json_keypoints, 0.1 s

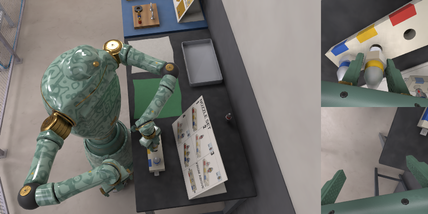R 415 -313 215, -1 0 -100, 43 90 0, 110. L 437 -41 80, 19 -5 -98, 15 99 -2, 39. Base. Camera 756 -468 1402, -26 42 -87, 89 46 -4
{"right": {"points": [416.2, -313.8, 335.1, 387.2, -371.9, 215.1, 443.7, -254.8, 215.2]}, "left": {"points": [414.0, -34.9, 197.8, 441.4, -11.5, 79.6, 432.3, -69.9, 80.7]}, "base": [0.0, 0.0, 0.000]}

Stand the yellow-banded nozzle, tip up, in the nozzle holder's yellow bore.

{"right": {"points": [416.0, -313.6, 335.2, 387.0, -371.7, 215.2, 443.5, -254.6, 215.3]}, "left": {"points": [414.9, -34.0, 195.3, 441.6, -15.7, 77.2, 434.1, -64.0, 78.1]}}
